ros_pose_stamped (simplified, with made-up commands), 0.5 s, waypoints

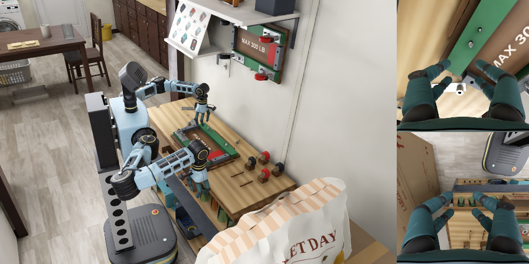R 232 -450 162, 1 0 -100, -16 99 0, 33, tips 19 -25 131, 19 25 131, -19 25 131, -19 -25 131. L 504 170 86, 2 -1 -100, -75 -66 0, 43, tips 19 30 131, 19 -29 131, -19 -29 131, -19 32 131. Base. Camera -127 -1345 1129, 31 77 -57, 93 -37 1
right_pose: {position: {x: 0.2315, y: -0.4503, z: 0.1617}, orientation: {x: -0.079, y: 0.997, z: 0.001, w: 0.003}}
right_gripper: {position: 0.0335}
right_thumb: {thumb_x: 0.0189, thumb_y: -0.0247, thumb_z: 0.1310}
right_index: {index_x: 0.0186, index_y: 0.0250, index_z: 0.1312}
right_middle: {middle_x: -0.0186, middle_y: 0.0253, middle_z: 0.1311}
right_ring: {ring_x: -0.0186, ring_y: -0.0253, ring_z: 0.1307}
left_pose: {position: {x: 0.5036, y: 0.1697, z: 0.0857}, orientation: {x: 0.910, y: -0.414, z: 0.010, w: 0.002}}
left_gripper: {position: 0.0429}
left_thumb: {thumb_x: 0.0188, thumb_y: 0.0299, thumb_z: 0.1307}
left_index: {index_x: 0.0186, index_y: -0.0292, index_z: 0.1310}
left_middle: {middle_x: -0.0186, middle_y: -0.0294, middle_z: 0.1309}
left_ring: {ring_x: -0.0186, ring_y: 0.0317, ring_z: 0.1309}
base: {forward: 0.0000, left: 0.0000, turn_left: 0.000}

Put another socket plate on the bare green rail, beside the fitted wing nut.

right_pose: {position: {x: 0.2316, y: -0.4502, z: 0.1618}, orientation: {x: -0.079, y: 0.997, z: 0.000, w: 0.003}}
right_thumb: {thumb_x: 0.0189, thumb_y: -0.0252, thumb_z: 0.1309}
right_index: {index_x: 0.0186, index_y: 0.0255, index_z: 0.1311}
right_middle: {middle_x: -0.0186, middle_y: 0.0254, middle_z: 0.1310}
right_ring: {ring_x: -0.0186, ring_y: -0.0254, ring_z: 0.1307}
left_pose: {position: {x: 0.4787, y: 0.2353, z: 0.0851}, orientation: {x: 0.994, y: 0.108, z: 0.001, w: 0.002}}
left_gripper: {position: 0.0438}
left_thumb: {thumb_x: 0.0188, thumb_y: 0.0295, thumb_z: 0.1307}
left_index: {index_x: 0.0186, index_y: -0.0305, index_z: 0.1313}
left_middle: {middle_x: -0.0186, middle_y: -0.0306, middle_z: 0.1312}
left_ring: {ring_x: -0.0186, ring_y: 0.0303, ring_z: 0.1309}
